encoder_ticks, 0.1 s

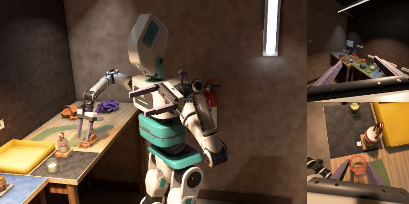R joints 65 90 -75 131 -104 65 17, 388 -345 64, 32 11 -94, 43 -90 4, 67. L joints 13 60 65 143 -100 89 41, 368 397 478, 100 -6 -7, -3 -96 29, 128. Torso joints 388. Base. Camera 954 1556 921, -46 -83 -32, -86 50 -6
2789,3075,1200,3534,864,2786,2245,67,2195,2733,2784,3672,905,3060,2519,128,388,0,0,2048

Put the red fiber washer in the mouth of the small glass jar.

2872,2935,1175,3546,790,2920,2413,64,2195,2732,2784,3672,905,3060,2517,128,388,0,0,2048
